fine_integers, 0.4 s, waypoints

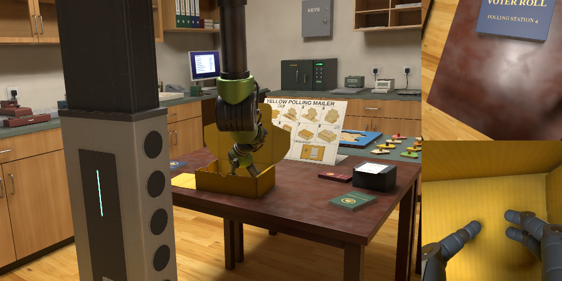R 480 -27 20, 34 1 -94, 7 -100 1, 30, tips 0 -23 144, 12 25 146, -12 25 142. L 421 406 35, 33 32 -89, 19 -94 -27, 126, tips 0 101 128, 12 -102 129, -12 -102 129. Base. Camera -773 -715 501, 81 54 -21, 55 -84 -4
48045,-2727,1952,30912,1129,5464,3040,0,-2263,14397,1152,2474,14608,-1151,2501,14232,42086,40607,3523,-27773,-1998,-5143,12610,0,10075,12839,1151,-10239,12856,-1151,-10167,12905,0,0,0

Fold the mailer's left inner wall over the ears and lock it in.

47768,-2705,925,31070,1149,5512,3098,0,-2444,14492,1151,2275,14608,-1151,2543,14616,43577,40782,2148,-27836,-1638,-5206,12610,0,10334,12608,1151,-10242,12817,-1151,-10226,12834,8,82,4
